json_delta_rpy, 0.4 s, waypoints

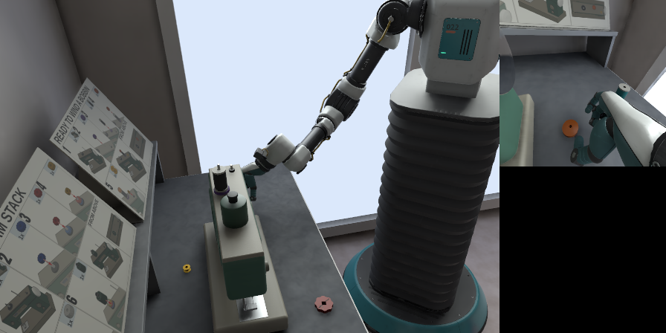R 449 -516 40, 51 2 -86, 3 -100 -1, 30, tips 16 16 107, 16 78 108, 6 43 74, -10 40 66, -21 39 59. Base. Camera 1271 120 813, -69 -49 -53, -53 84 -8

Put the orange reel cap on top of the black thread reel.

{"arm": {"position": {"x": 29.4, "y": 0.2, "z": -41.5}, "thumb": {"thumb_x": 0.0, "thumb_y": 0.1, "thumb_z": 0.0}, "index": {"index_x": -0.1, "index_y": 0.8, "index_z": -0.3}, "middle": {"middle_x": 0.0, "middle_y": 0.1, "middle_z": -0.2}, "little": {"little_x": -0.7, "little_y": 0.0, "little_z": -0.6}}, "base": {"forward": 0.0, "left": -0.1, "turn_left": 0.0}}
